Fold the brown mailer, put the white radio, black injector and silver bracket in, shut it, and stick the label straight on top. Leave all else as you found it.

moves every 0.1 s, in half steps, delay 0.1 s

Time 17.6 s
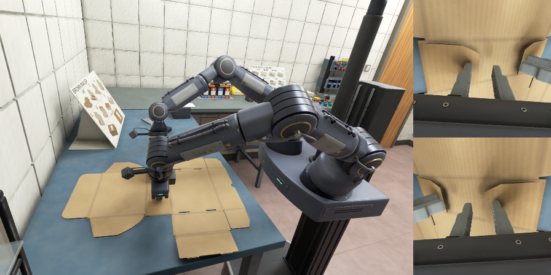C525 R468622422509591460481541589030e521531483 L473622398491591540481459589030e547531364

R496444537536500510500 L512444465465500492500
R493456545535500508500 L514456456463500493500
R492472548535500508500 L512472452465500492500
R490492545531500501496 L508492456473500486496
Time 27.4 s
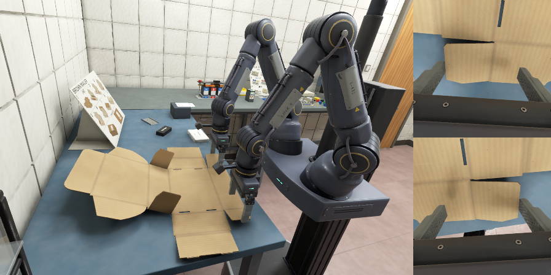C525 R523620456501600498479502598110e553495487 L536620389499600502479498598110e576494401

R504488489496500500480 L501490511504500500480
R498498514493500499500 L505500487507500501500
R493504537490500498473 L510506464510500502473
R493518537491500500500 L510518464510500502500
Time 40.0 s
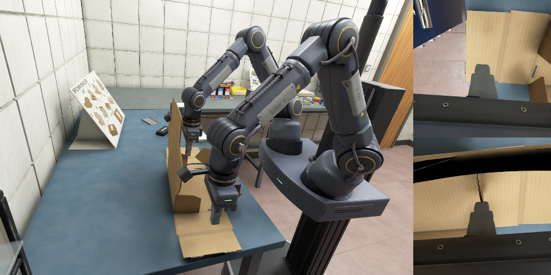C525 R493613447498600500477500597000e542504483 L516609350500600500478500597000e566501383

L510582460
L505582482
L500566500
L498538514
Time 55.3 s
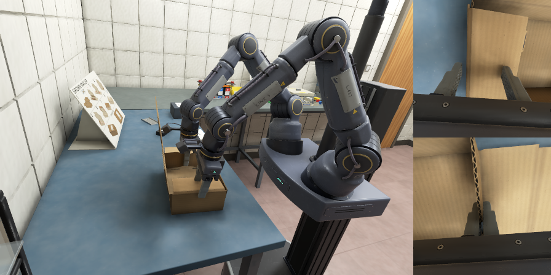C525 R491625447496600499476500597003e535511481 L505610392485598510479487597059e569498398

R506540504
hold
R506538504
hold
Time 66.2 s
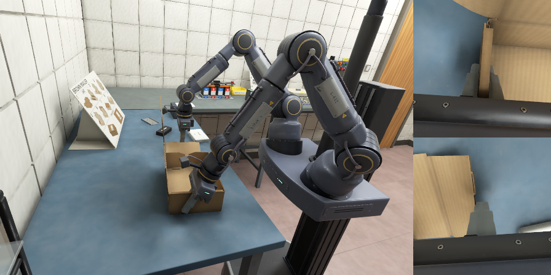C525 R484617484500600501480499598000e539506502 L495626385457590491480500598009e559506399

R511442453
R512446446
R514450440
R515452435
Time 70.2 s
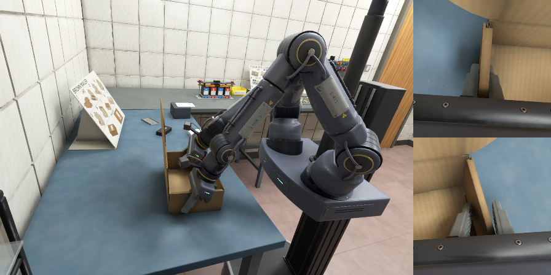C525 R484620448439576522500472596032e571517431 L495626385458590491479500598009e559506400

R498508505
hold
hold
hold
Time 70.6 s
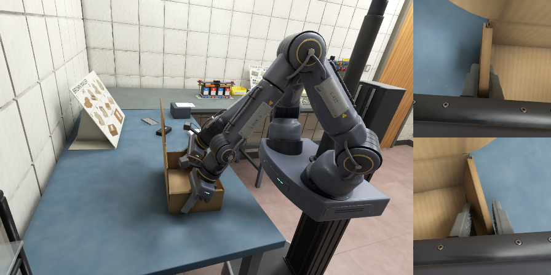C525 R484620448439576521499473596030e571517431 L495626385458590491479500598009e559506400

R498508505507508501508
hold
R498514505
R498520505
R497526504504506503508
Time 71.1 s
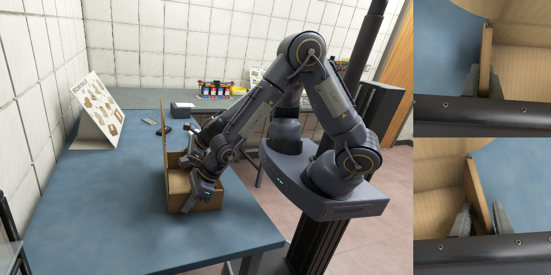C525 R484621448439576523500471596032e571517431 L495626385458590491479500598009e559506400

R497532504
R499534503503506501508
R499536503
R500530500504506503508
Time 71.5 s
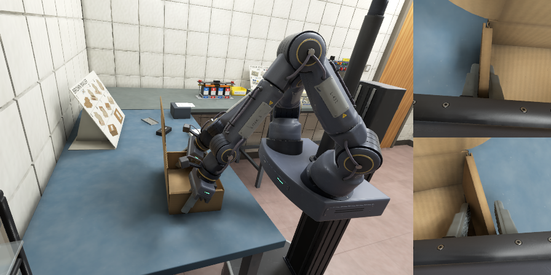C525 R483623449440576523500471596037e570519430 L495626385458590491479500598009e559506400

R498528501502506504510
R499526498502504504506
R498520496501504506500
R497522495
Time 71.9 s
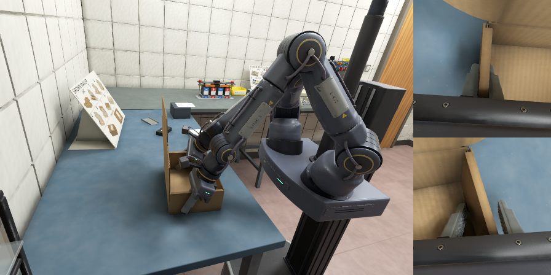C525 R484624449441577525500470595047e569520430 L495626385458590491479500598009e559506400

R497526495
R497528495
R498530496e509540467
hold
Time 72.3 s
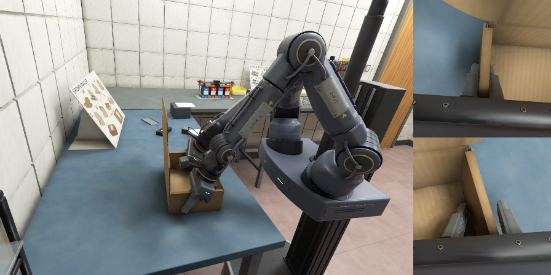C525 R484624449441577525500470595044e568519431 L495626385458590491479500598009e558506400

hold
hold
R492514493500502509504 L501508502
R488502493500500509507 L501502502501500502517
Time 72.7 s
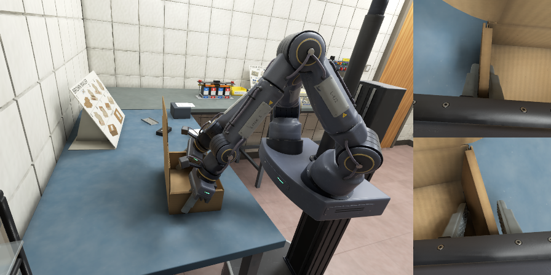C525 R484624449442578525500469595044e567518432 L495626385458590491479500598009e558506400

R488494493 L501500502
R492488497 L502494504500500500500
R497490499 L506470504501502497500
R504490500499498503497 L512442503502502495500
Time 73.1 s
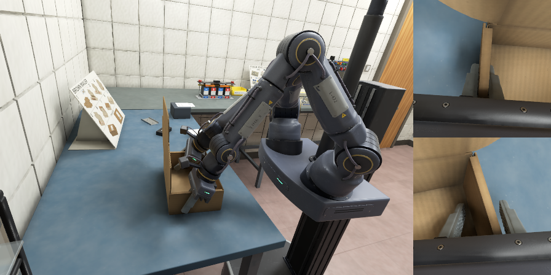C525 R482623447440576525501470595051e569519431 L495625385459591490478500598023e561504401

R512478497490492489500 L515426504501500493500
R515462495479486475500 L516426506502500490500e547468524
R514446498475484470500 L512428507502500490500e545472520
R510432497474484468500 L518430500502498490500
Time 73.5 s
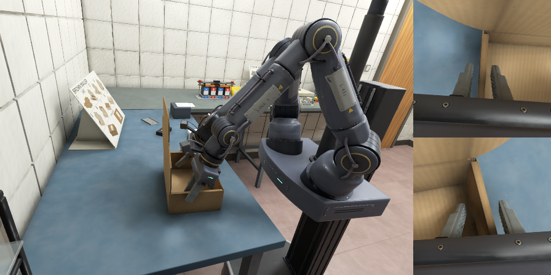C525 R484617446448584513491479597048e561503453 L497610385464593492479500598026e571496404

R510426497476486469500 L546446476503496488500
R510426506475490472512 L576462450504494485503
R517448545482512480500 L593482435505494482500
R521470590488538484522 L601490429506492480500
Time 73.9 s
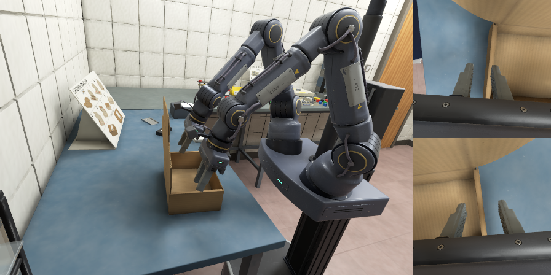C525 R486602448466594494482499598048e555494485 L509599379473596494476500597026e582490398

R526492614492552484500 L600496430506490475500
R525502621493560486525 L601500432508488474500
R526508620493562486500 L599500433508488474500
R529510621492566484510 L595500435508490474500
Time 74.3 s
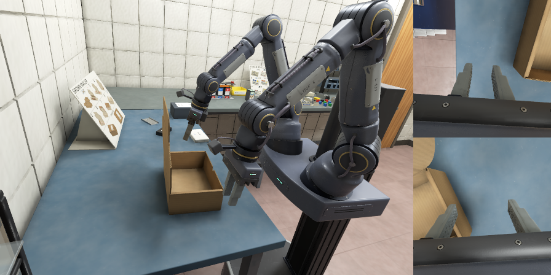C525 R491601472475597500521505598080e560491496 L530598364491600498468499595029e589487389

R529512617492566484500 L559500461
R529516617492568484510 L522500485501498493500
R532520618492568484500
R532522613492564484510
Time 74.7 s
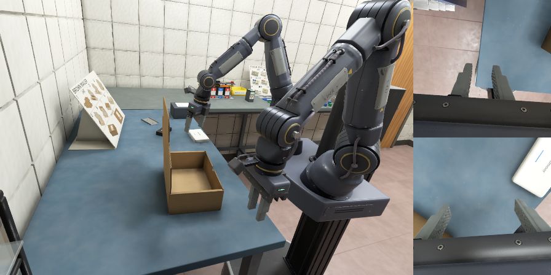C525 R496603494486599503561506579100e560491501 L540598357500600501465499594029e590487386

R531522611492562484500
R528522604493558486500 L503500501
R518514565497534493500
R509504523499512498500
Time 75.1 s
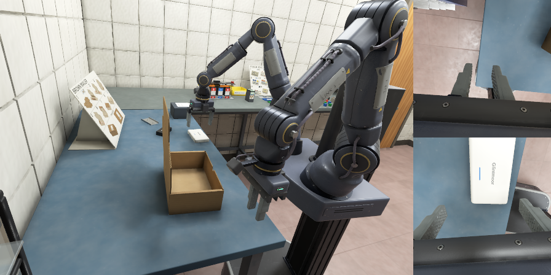C525 R503609520500600500592500539110e557494509 L540598357501600500465500594029e590487386

hold
hold
hold
hold
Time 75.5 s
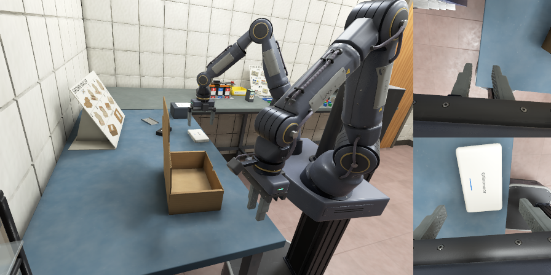C525 R503609521500600500593500537110e557494509 L540598357501600500465500594029e590487386

hold
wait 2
R496532515
R491564528
R493570528
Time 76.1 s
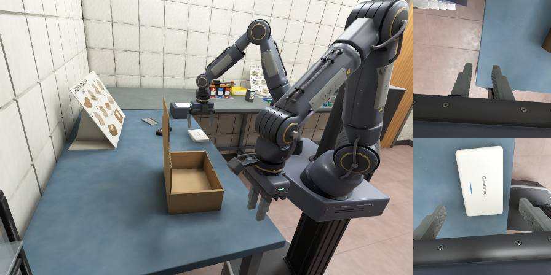C525 R503613522500600500593500538110e555495509 L540598357501600500465500594029e590487386

R499560516 L503500501
R503550505
R503542501
R502524499
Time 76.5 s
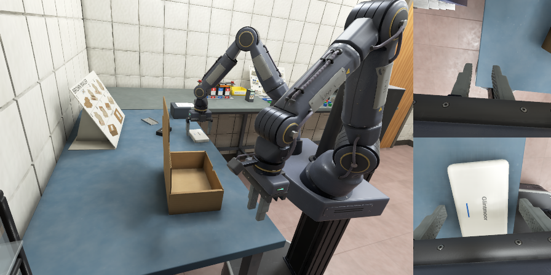C525 R502627525500600500593500538110e543503511 L540598357501600500465500594029e590487386

hold
hold
R502496499500500500495
R502498499
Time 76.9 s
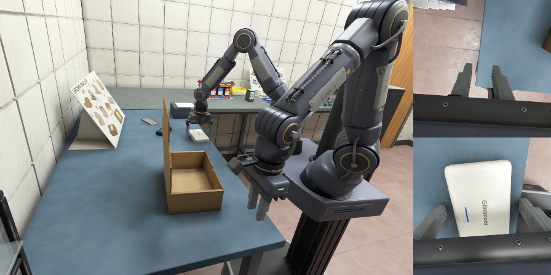C525 R502628525500600500593500538110e543504511 L540598357501600500465500594029e590487386

hold
hold
R503498501500500500495
hold
